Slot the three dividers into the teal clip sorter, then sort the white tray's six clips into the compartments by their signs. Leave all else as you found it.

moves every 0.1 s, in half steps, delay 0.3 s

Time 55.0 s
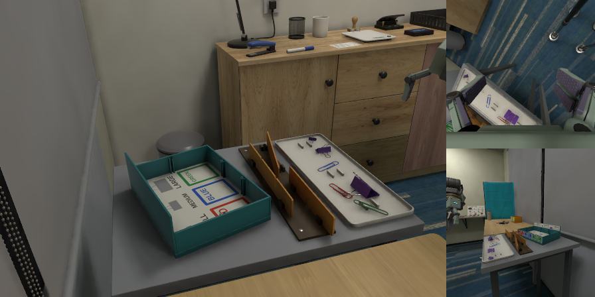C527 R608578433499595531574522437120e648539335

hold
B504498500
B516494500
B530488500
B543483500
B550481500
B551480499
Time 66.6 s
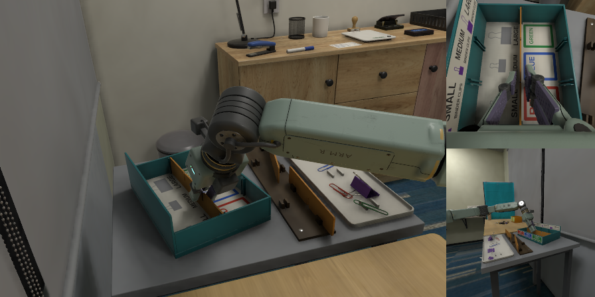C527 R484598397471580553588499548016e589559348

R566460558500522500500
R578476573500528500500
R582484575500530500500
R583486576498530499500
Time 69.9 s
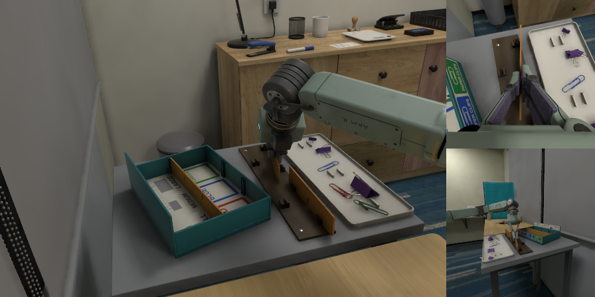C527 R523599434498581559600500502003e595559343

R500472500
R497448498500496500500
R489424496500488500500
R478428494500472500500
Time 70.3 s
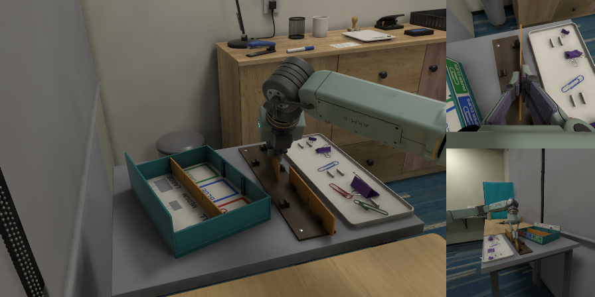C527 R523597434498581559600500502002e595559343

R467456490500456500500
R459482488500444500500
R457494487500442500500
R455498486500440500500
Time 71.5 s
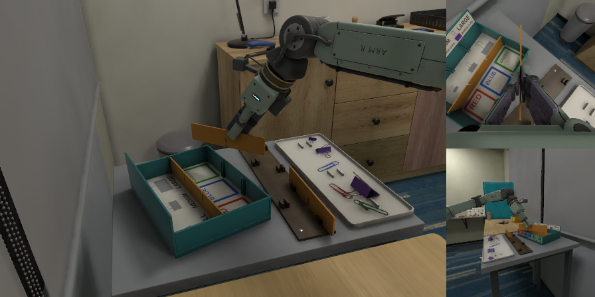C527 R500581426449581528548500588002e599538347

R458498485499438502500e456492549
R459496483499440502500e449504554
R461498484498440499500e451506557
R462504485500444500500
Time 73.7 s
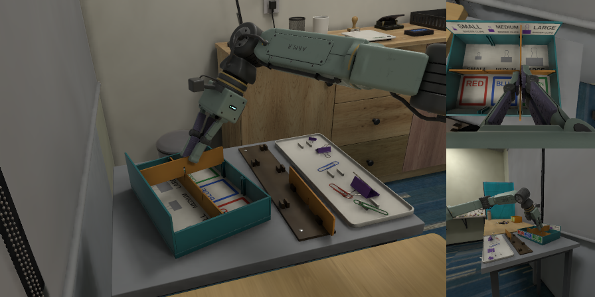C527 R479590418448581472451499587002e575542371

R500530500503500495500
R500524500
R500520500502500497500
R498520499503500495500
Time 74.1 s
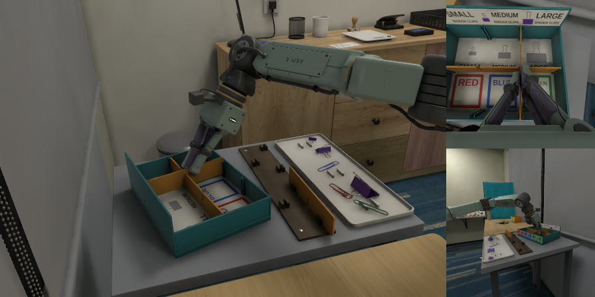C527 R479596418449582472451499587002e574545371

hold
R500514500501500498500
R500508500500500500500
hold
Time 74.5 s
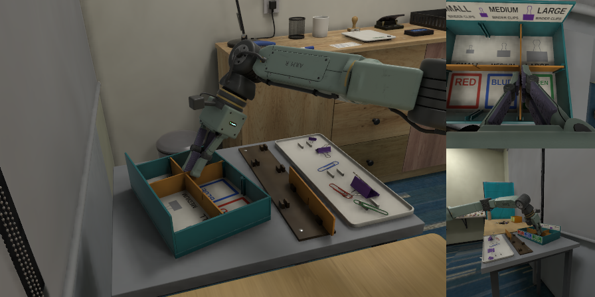C527 R479598418450582473451499587002e574546371

R500506500
hold
hold
R500502500
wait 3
R500500500
hold
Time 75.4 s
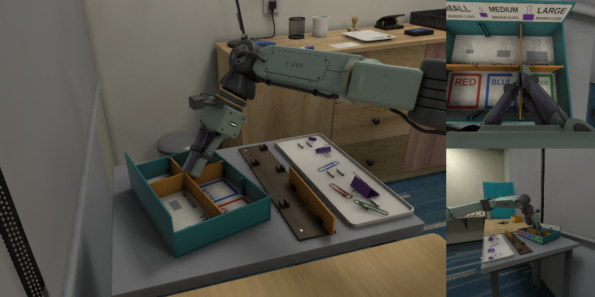C527 R479598418449582473451499587002e574546370

hold
hold
R500500500500500500510
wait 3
R497500501
R499488502
R503472499500498500500
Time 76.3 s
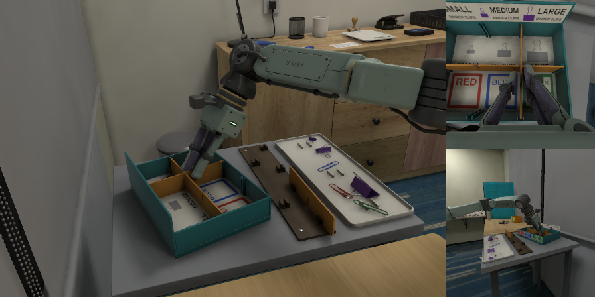C527 R480597417449582473451499587016e574546370

R520452493500486500500
R540442486498470499500
R559460481498458499500
R572480479500448500500
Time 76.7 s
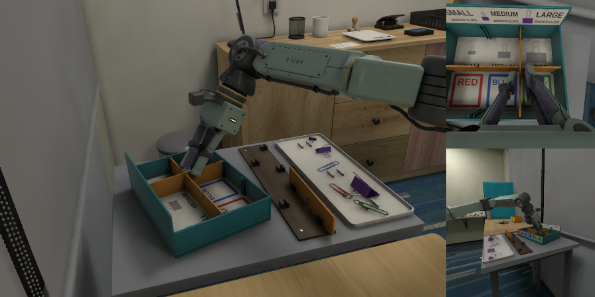C527 R480595418449582473451499587016e575545371

R576490477500444500500
R580492477498442499500
R580492477498442499500
R580494477499444497500
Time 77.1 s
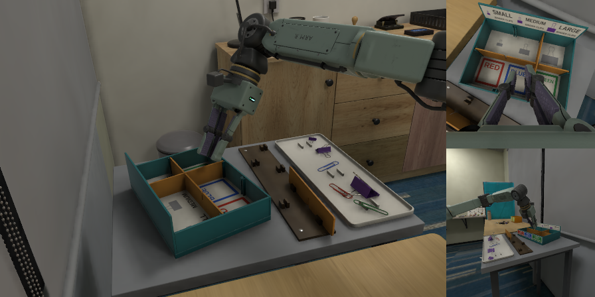C527 R489586415457582461432499573016e577538372

R580492477499444497500
R580492477499442497500e507486500
R580492477498442499500e517464503
R577494478498444496500e524454502
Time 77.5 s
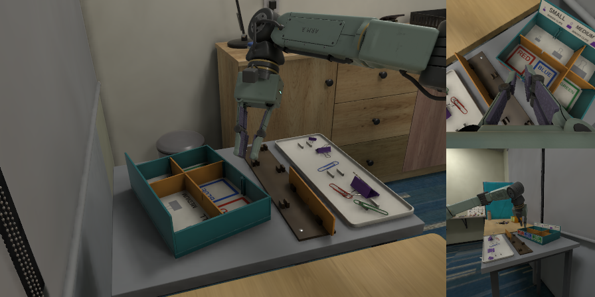C527 R509584409479582446406499534016e578535372

R568500481499450497500e521464500
R555510485499460497500e516478496
R530518492499478497500
R511520497501492498500
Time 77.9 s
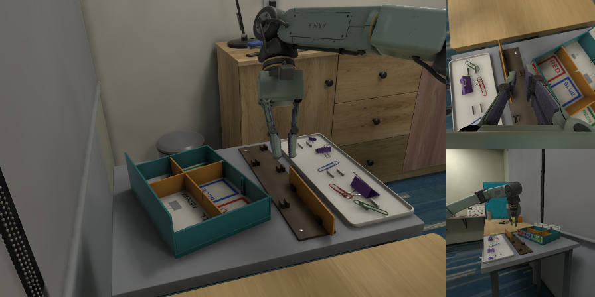C527 R525582405503581442400499493016e582528371

R502514501
hold
hold
R498502499
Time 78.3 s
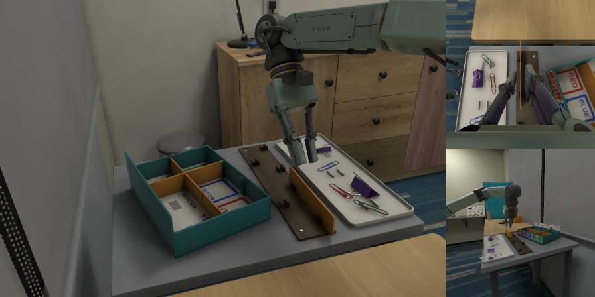C527 R533585403515581443403500475016e584526370

R498516499
R498532499499500502500
R500546500
R500550500
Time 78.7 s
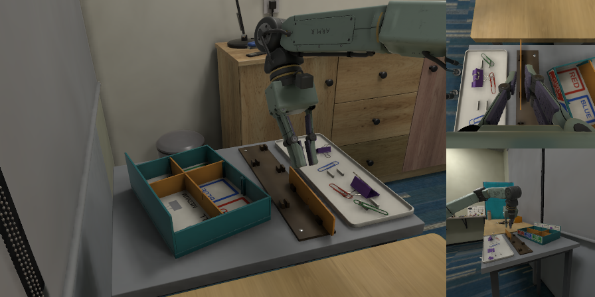C527 R533586403515581444403500475016e583526370

R500542500
R500528500
R500512500
hold
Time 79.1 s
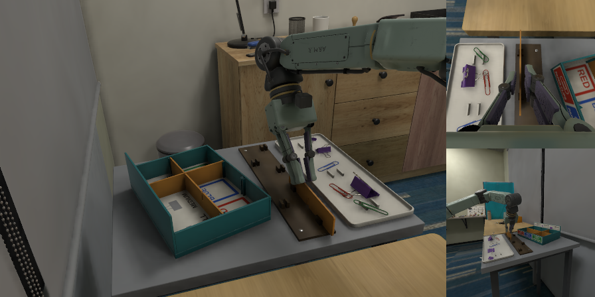C527 R533596403514581443403500475016e581530370

R500500500
hold
R500500500500500500484
hold
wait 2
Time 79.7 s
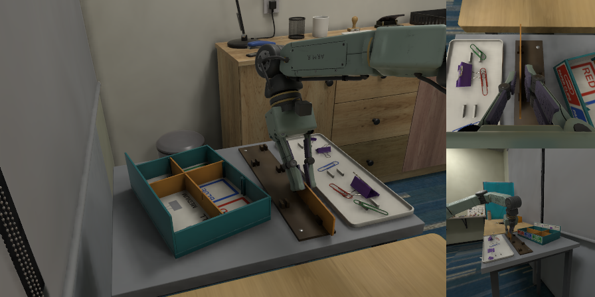C527 R533599403514581443403500475016e581532369

hold
hold
R500496500
R500482500
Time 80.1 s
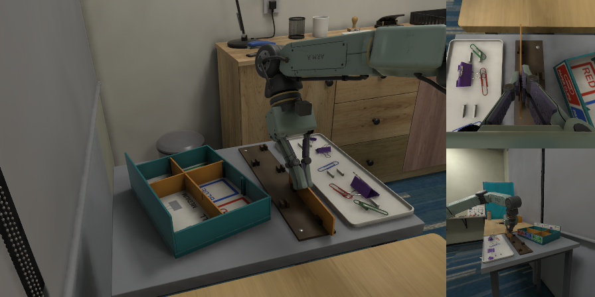C527 R533599403514581443403500475003e581532370

R498462499
R492436498500506500500
R482422499500516500500
R463440497500534500500
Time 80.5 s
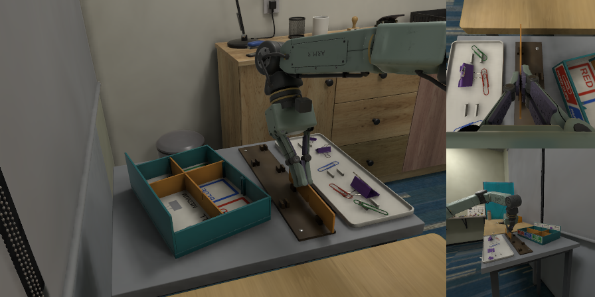C527 R533597403514581443403500475002e581531370

R445470496498550499500
R436488495498556499500
R435494497499558502500
R436498495501560503500e509512475
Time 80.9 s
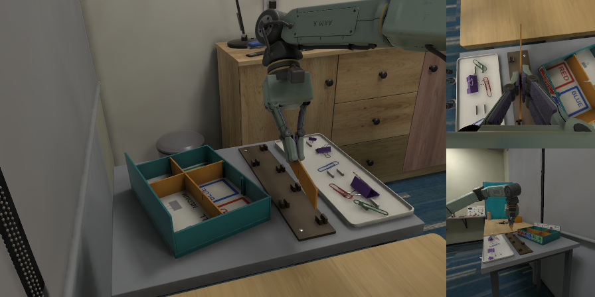C527 R527582402504581442400500493002e584525371

R436500495500560500500e503536463
R435500497500558500500e503538463
R435500497501558503500e506540462
R435498497501558503500e507546460
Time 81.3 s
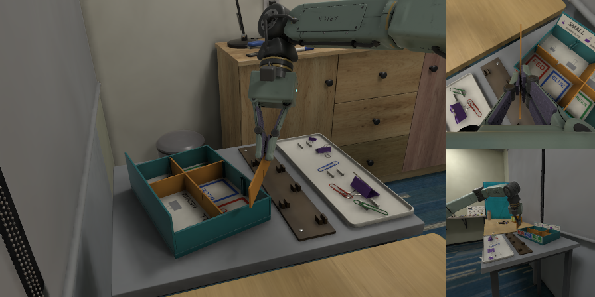C527 R514581401482581444405500531002e586525368

R438500495499556502500e509540464
R442504497499552502500
R453510498501544503500
R473520498502526501500
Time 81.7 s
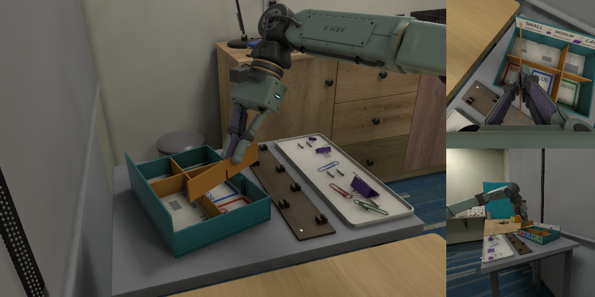C527 R500581400460581457427500568002e586534361

R491524499500510500500
R499518502
hold
hold
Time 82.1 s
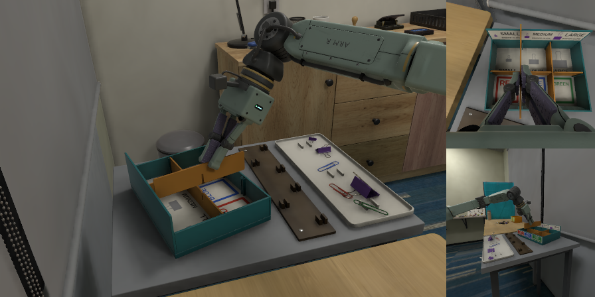C527 R490583399449581471451500587002e588540356

hold
R500508500502500501500
R498516499
R499520497502498501500
R500520500
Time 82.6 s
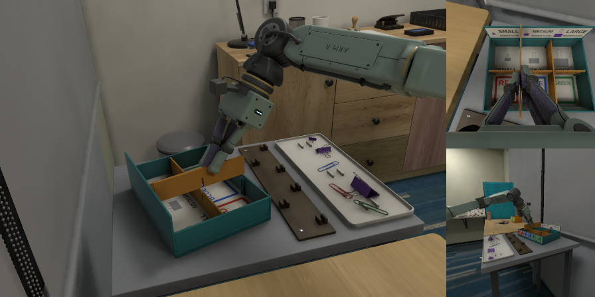C527 R490585400448581471452500588002e588541355

R500524500501500498500
R500532500
R500540500502500497500
R500542500502500497500
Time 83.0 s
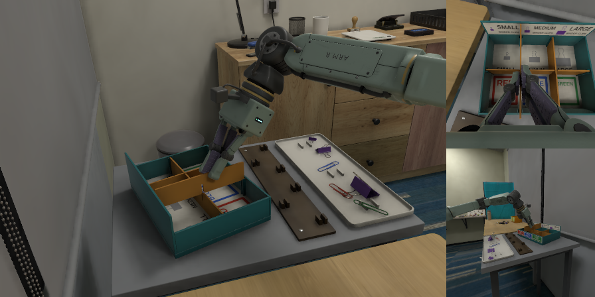C527 R490589399448580472451499587002e588543355

R500536500503500495500
R500532500
R500528500503500495500
R500524500503500495500
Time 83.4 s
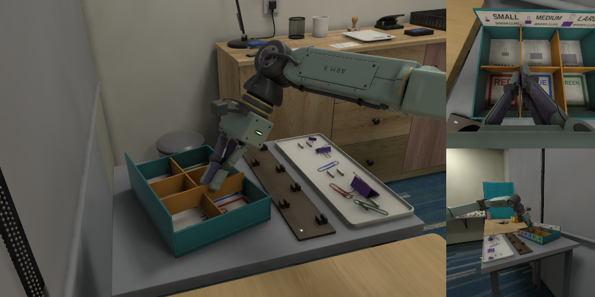C527 R490595399448581472451499587002e587546354

hold
hold
R500514500502500497500
R500508500501500498500
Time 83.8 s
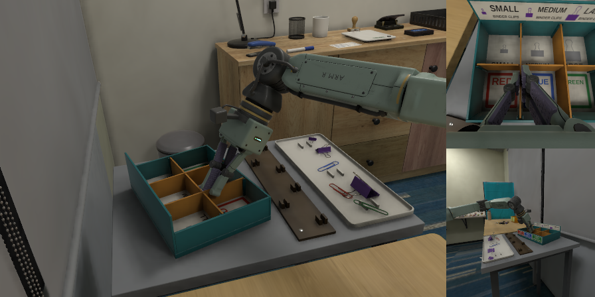C527 R490598399449582473451498587002e587548354

R500506500500500500500
hold
hold
R500500500
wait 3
R500500500500500500510
hold
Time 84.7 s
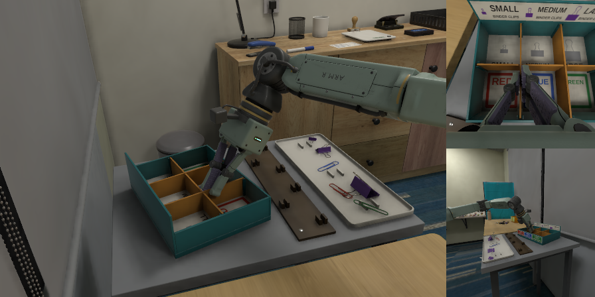C527 R490598399449582473451498587002e587547354

hold
hold
R500496500
R502484501
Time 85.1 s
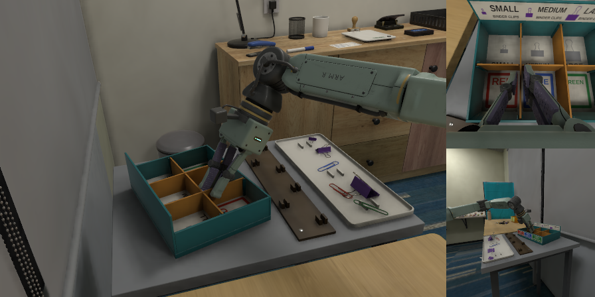C527 R490598399449582473451498587016e587547354

R513468501499502497500
R539450504500504496500
R566448506502504497500
R587464506503506495500
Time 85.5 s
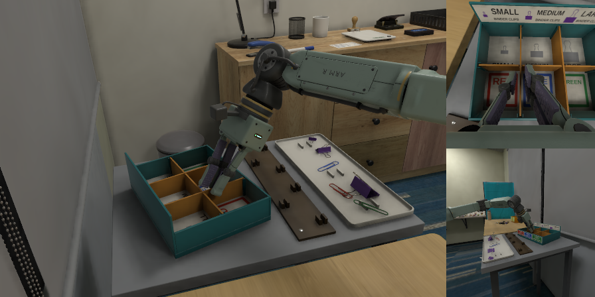C527 R490595400449582473451499587016e587547354

R597484507502508492500
R603494509502508492500
R603496509502508492500
R604496507503508490500
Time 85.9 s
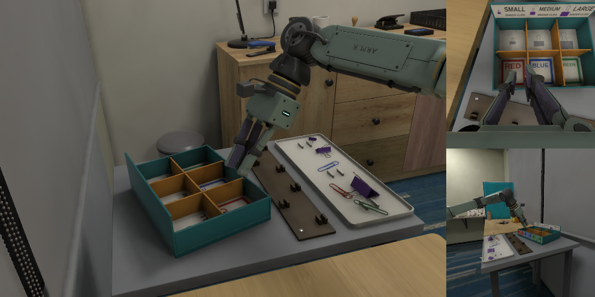C527 R506586401451584476455499589016e594541349

R603496509503508490500
R603498509502508492500
R603498509502508492500
R601498509503508490500
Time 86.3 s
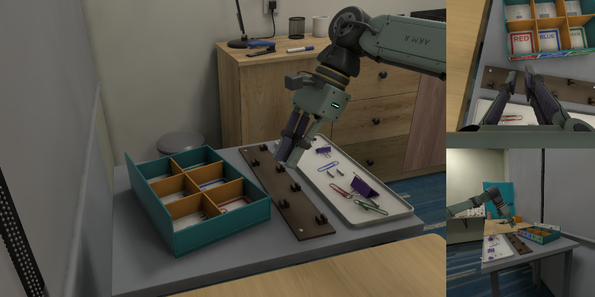C527 R528585403454587481461499592016e607539341

R596500509503508490500e542512478
R582508506502506492500
R560516504501504494500
R532520505
